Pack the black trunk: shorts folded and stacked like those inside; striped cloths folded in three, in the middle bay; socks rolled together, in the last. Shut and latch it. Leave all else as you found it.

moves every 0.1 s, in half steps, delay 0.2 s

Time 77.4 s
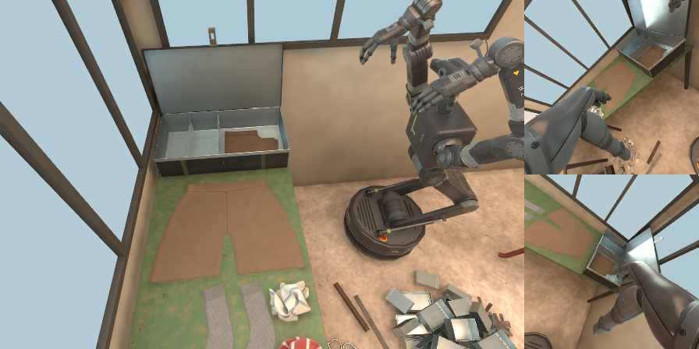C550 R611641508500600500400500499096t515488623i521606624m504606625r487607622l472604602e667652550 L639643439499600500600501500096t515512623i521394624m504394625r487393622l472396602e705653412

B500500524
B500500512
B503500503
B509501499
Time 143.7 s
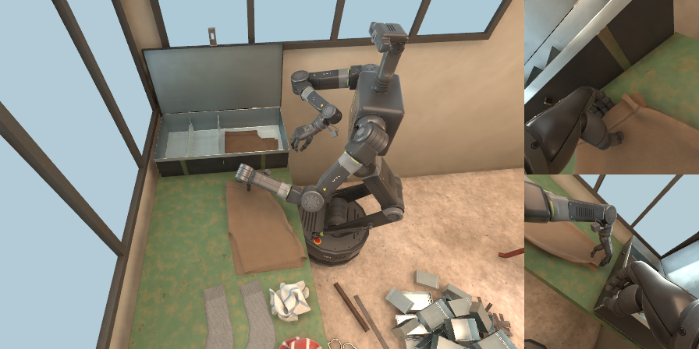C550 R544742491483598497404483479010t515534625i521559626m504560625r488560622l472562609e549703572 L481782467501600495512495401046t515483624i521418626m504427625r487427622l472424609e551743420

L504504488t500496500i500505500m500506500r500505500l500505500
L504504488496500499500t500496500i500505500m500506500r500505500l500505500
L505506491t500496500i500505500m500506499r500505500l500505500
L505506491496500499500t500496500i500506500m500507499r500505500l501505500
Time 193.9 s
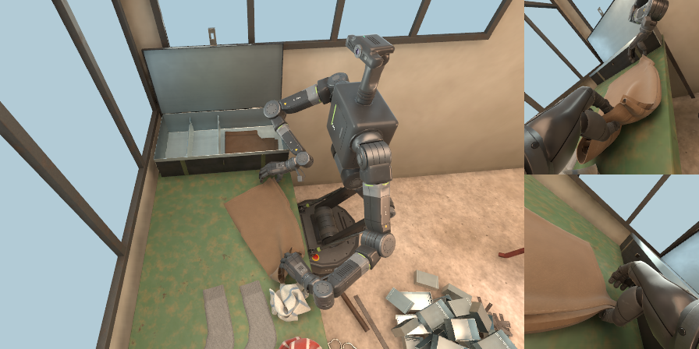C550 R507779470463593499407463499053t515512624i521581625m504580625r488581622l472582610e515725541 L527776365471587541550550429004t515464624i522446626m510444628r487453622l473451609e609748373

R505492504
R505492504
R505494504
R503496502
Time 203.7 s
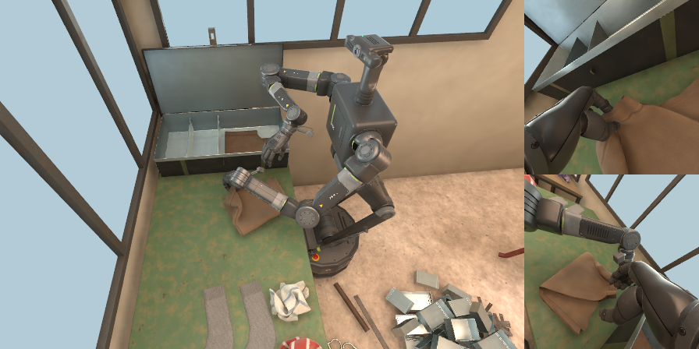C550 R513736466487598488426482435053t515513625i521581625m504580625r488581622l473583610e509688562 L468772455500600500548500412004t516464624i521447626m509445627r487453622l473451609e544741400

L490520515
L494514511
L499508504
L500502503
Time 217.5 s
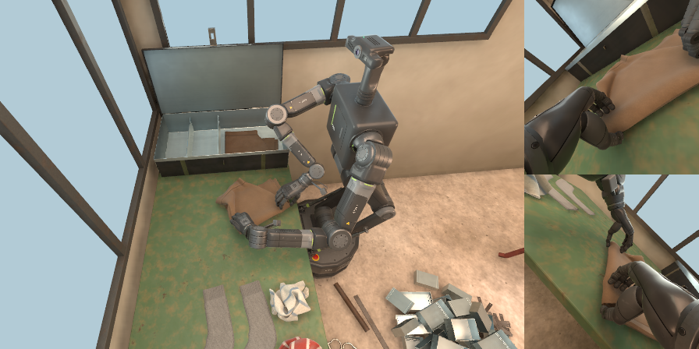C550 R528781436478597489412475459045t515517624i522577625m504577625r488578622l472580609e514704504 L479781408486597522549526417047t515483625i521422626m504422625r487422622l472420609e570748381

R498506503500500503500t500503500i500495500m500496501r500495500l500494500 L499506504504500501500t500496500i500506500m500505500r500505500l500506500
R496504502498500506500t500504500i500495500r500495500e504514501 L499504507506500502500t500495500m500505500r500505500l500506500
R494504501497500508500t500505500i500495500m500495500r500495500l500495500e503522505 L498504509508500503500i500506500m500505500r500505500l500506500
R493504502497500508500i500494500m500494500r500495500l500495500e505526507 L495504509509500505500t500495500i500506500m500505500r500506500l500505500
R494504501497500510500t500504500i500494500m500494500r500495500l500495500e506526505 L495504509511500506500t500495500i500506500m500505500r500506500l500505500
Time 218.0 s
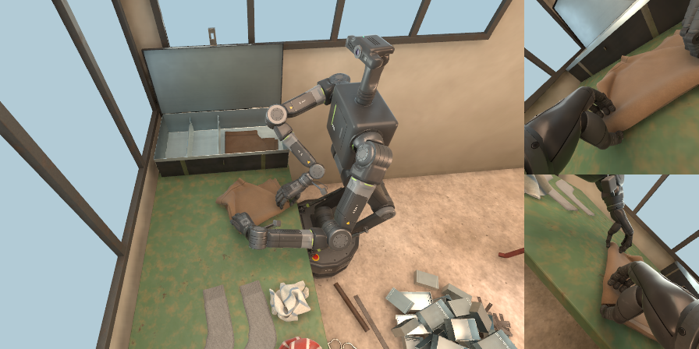C550 R528781436476596489412474459041t515519624i521574626m504575626r488574622l472575609e514704504 L479781408486596524549528418040t515481625i521427626m504427625r487426622l472426609e570748381

R493504499497500510500t500505500i500494500m500494500r500495500l500495500 L497504510511500506500i500507500m500505500r500506500l500505500
R494504501494500511500t500505500i500494500m500494500r500495500l500495500e508526503 L497506508512500507500t500495500i500507500m500505500r500506500l500505500
R494504501494500511500t500505500i500493500m500494500r500495500l500495500 L497506508512500507500t500495500i500507500m500505500r500506500l500505500
R493504502494502511500t500505500i500493500m500494500r500495500l500495500e508528503 L497506508512500507500t500495500i500508499m500506500r500506500l500505500
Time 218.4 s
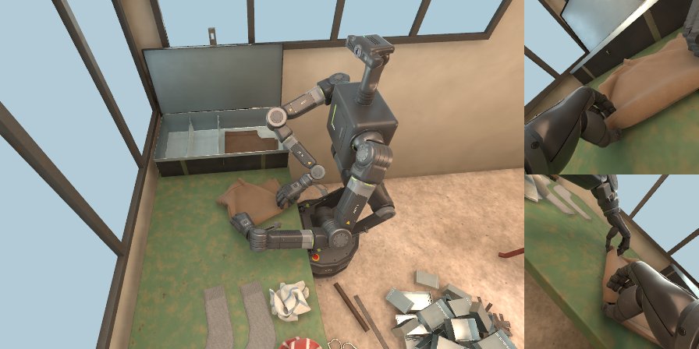C550 R527781436471595486414468460030t515523625i521568626m504568626r488567622l472569609e515708505 L478781409482594529548534419029t515477625i521434626m504433626r487433622l472432609e571749382

R492504501497502510500t500505500i500493499m500493499r500495500l500495500e507528508 L498504509511502506500t500495500i500509499m500506500r500506500l500505500
R492502501t500505500i500492499m500493499r500495500l500495500 L498504509t500494500i500508499m500506500r500506500l500505500
R493500499t500505500i500493500m500494500r500495500l500495500e503516510 L498502509502500501500t500494500i500508500m500506500r500506499l500505500
R493500499t500506500i500494500m500494500r500495500l500495500e502516514 L498500509t500493499i500503499m500506499r500506499l500505500
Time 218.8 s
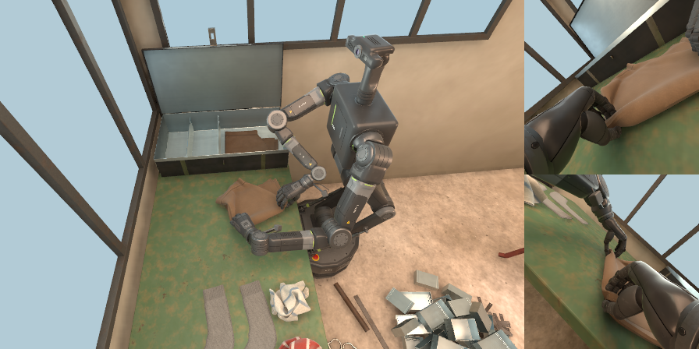C550 R525781435464592483416461462017t515529625i521561626m504561626r488561622l472562609e516713506 L477781410478590537546543422017t515472625i521441626m504440626r487441622l472439609e571751384

R494498501t500507499i500493499m500494499r500495500l501495500e502518514 L498500509t500492499m500506499r500506500l500505500
Rt500508499i500492498m500493499r500495500l501495500e503516512 Lt500497499m500506499r500505500l500505500
R497500500t500506499m500493499r500494500l500495500 L499500504m500506499r501505500l500505500
Rt500504499m500493499r500494500l500495500 Lm500507499l500504500
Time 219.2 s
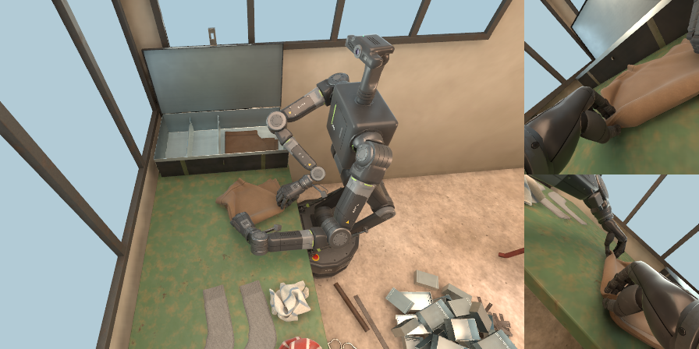C550 R524781435463592484417460462008t515532625i522555626m504555626r488555622l472556609e516716509 L477780411478590538546544423010t515469625i521443626m504445626r487448622l472445609e571751385

Rt501513497i499494498m500496498e502508504 Lt500490497i500505498m500503498l500502500
R502500501t503528490i498487495m501493496 Lt502474492i499512495m501506496
Rt505541481i497480491m501489494 Lt504462484i499519492m501510494
Rt506543478i497477489m501487493 Lt505460480i499521490m501512493
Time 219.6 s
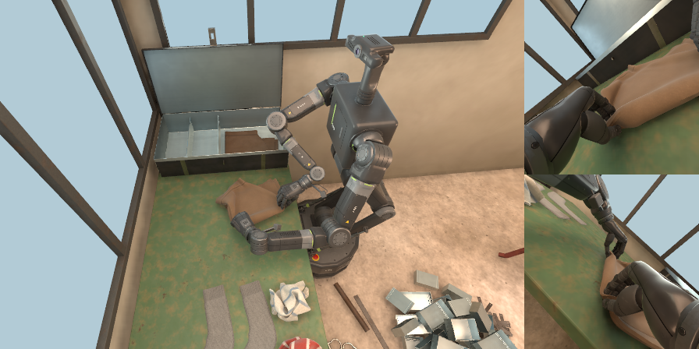C550 R524781435463591484417460462006t515531626i522552626m503551627r488548622l472550609e517718510 L477780412478590538546544423009t515470625i521444626m504448626r488452622l472450609e571751385

Ri497476488
Rt506542478i497475488m504487493 Ll500501500
Li499522490m502513494
Lt505462481
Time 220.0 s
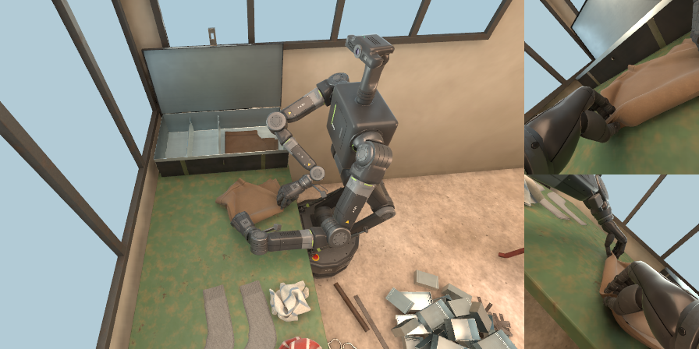C550 R524780435463591483417459462002t515535625i521553626m501552626r487549623l472549609e517719510 L477780412478590538546544423004t516465624i521445625m503448626r488451623l472450609e571751385

R499494504499500502500 L499494502500500500500
R496480505e498508516 L495480503t505462480i499523489m503514493
R491458508496500505500e496514530 L491462505502500501500t505461480i499524489
R487436510495500509500e496516537 L485442509503500502500
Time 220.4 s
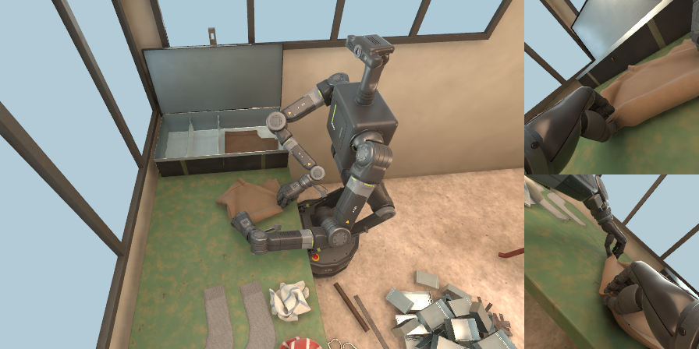C550 R524780435462591483417459462002t515535625i522553626m501552626r487549623l472549609e517718511 L477780412478590538546544423003t516464624i520444626m502448626r488451623l472451609e571751385

R486424512494500511500e496514537 L484428510505500504500
R486420512496500512500e498516534 L484422510505500504500
R486420512496500512500e501518531 L486424512
R486420512494500511500e500512526 L484424510504500501500
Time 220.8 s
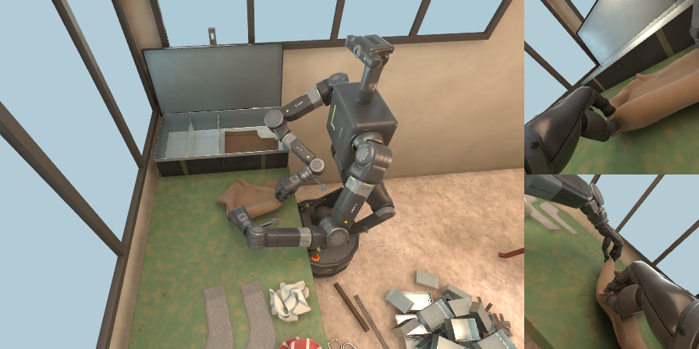C550 R521767436458588480420453463002t515536625i522553626m501552626r487549623l472549609e516721518 L473768413476589540545546424003t518464624i521445626m509448627r488451623l472451609e568749384

R484422513494500511500 L486426512506500502500
R487422513494500511500m504486493 L486426512506500502500
R486418512494500513500 L486422512505500504500
R488418511496500512500e483462502 L484422510505500504500
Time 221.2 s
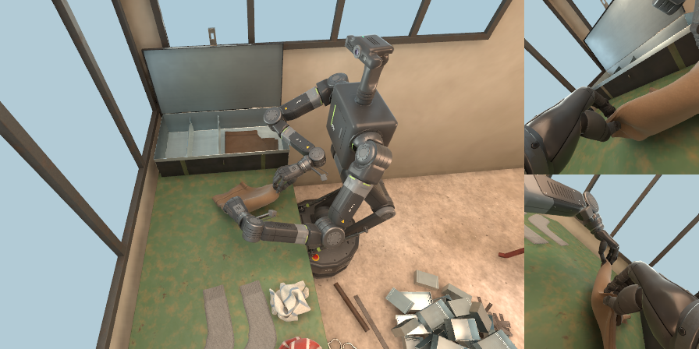C550 R517751438451584477423446465002t515536625i522553626m501552626r487549623l472549609e515723523 L470753415475587543544550425003t518464624i521445626m509448627r488451623l472451609e563746382

R488420511494500511500e483458502 L487424510505500504500
R486420512495500509500e485458503 L486422512505500504500
R486420512495502509500e485460503 L486422512505500504500
R486418512497502510500e485460503 L486420512506500502500
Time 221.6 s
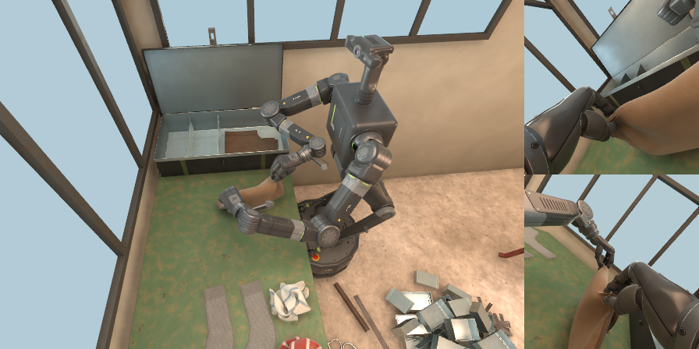C550 R514734440445579474428439467002t516536625i522553626m503552627r487549623l472549609e512715524 L467738417473585546543553427003t518464624i521445626m509447627r488451623l472451609e558741382

R487420513497500508500e488460506 L487422510506500502500
R487420513497500508500e488458508 L487422510505500504500
R487420513497500508500e489456507 L486422512505500504500
R488420511497500508500e487444507 L486420512505500504500
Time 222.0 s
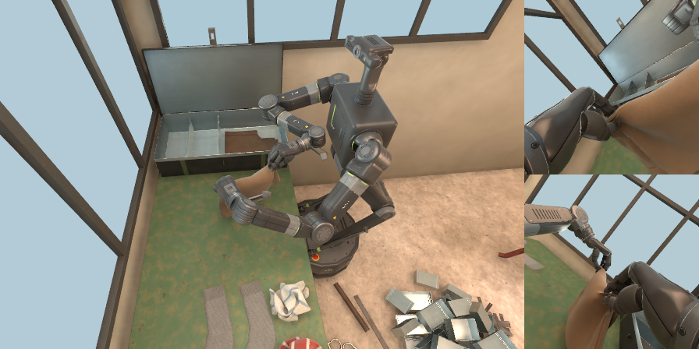C550 R510718442441576473431435468002t516536625i522553626m503552627r487549623l472549609e509707526 L463722419472583549542556429003t518464624i521445626m509447627r488451623l472451609e551736382

R487420513497500508500e488442511 L487420510508498503500
R486418512495500509500e492448514 L487418510508498503500
R487418510497500508500e494456511 L488418511505500504500
R488420511497500508500e497460508 L487420513505500504500
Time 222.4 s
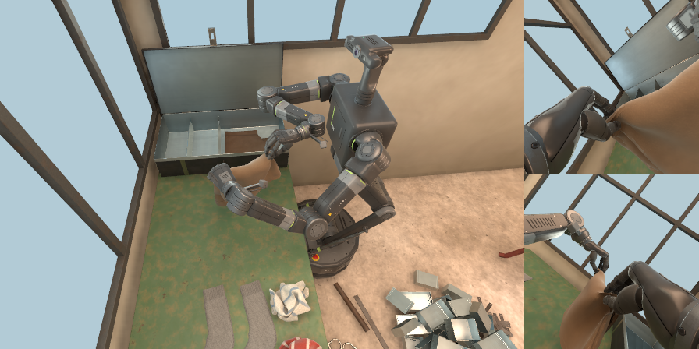C550 R507702444437572471435430470002t516536625i522553627m503552627r487549623l472549609e506697528 L460707421469580552541560432003t518464624i521445626m509447627r488451623l472451609e544729382

R488426511497500508500e498466509 L488428511505500504500
R491440511497500508500e500468510 L491440508505500504500
R497464508 L496462505
R500482503 L500480503
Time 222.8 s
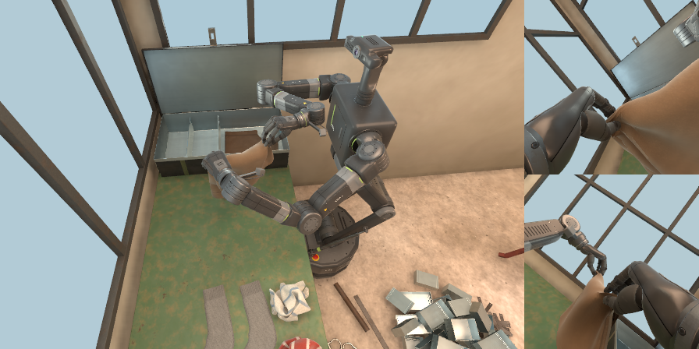C550 R504687446433568469438427471002t516536625i522553627m503552627r487549623l472549609e505688530 L457692423468577554539563433003t518464624i521445626m509447627r488451623l472451609e537721384

hold
hold
hold
hold
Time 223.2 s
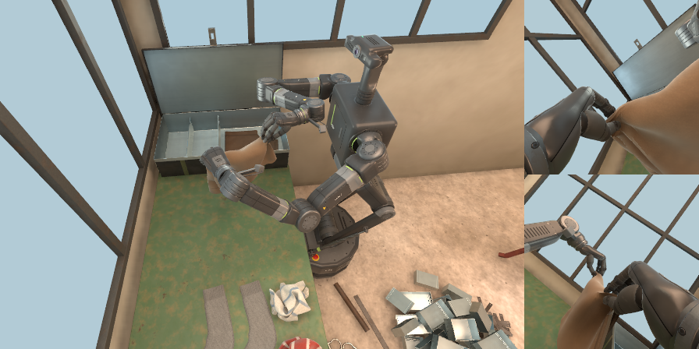C550 R503684446433567469439426472002t516536625i522553627m503552627r487549623l472549609e505686531 L456688423467577555539564434003t518464624i521445626m509447627r488451623l472451609e536718384

hold
R503498505
hold
R503498505
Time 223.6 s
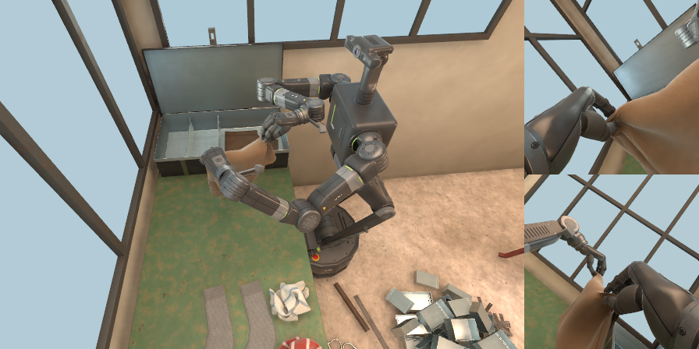C550 R503684446433567469439426472002t516536625i522553627m503552627r487549623l472549609e505686531 L456688423467577555539564434003t518464624i521445626m509447627r488451623l472451609e536718384

hold
hold
hold
hold
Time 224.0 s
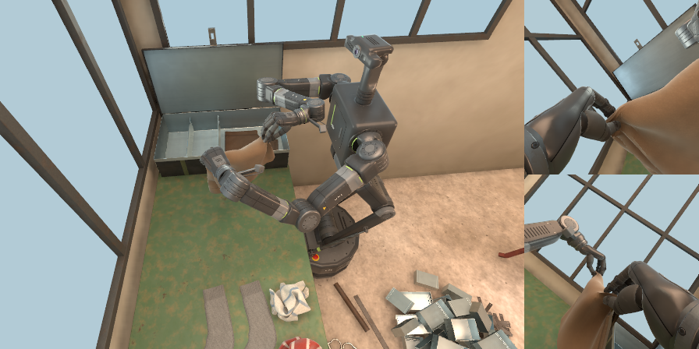C550 R504684446433567469439426472002t516536625i522553627m503552627r487549623l472549609e505686531 L456688423467577555539564434003t518464624i521445626m509447627r488451623l472451609e536718384

hold
hold
hold
hold
